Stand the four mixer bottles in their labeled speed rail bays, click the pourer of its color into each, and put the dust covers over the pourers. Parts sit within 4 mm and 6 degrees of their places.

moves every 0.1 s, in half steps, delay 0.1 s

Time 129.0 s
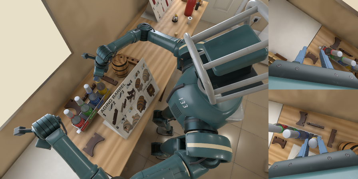C561 R435679373456590499500500600028e508648428 L405661282458591505512500599045e482634236

hold
hold
hold
hold
R502494500
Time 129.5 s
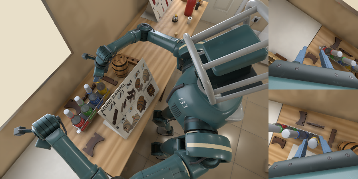C561 R435680373457590499500500600045e508648428 L404661282458591505512500599045e482634236

R508480499
R516462500500500500515e505478509
R528442502e507468511
R542428502
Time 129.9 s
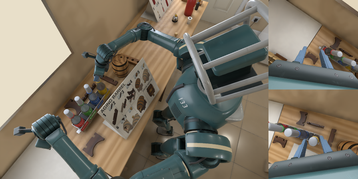C561 R437676373457590499500501600047e508646428 L404661282458591505512500599045e482634236

R563426500500500500500
R581434501
R589446502
R587456502
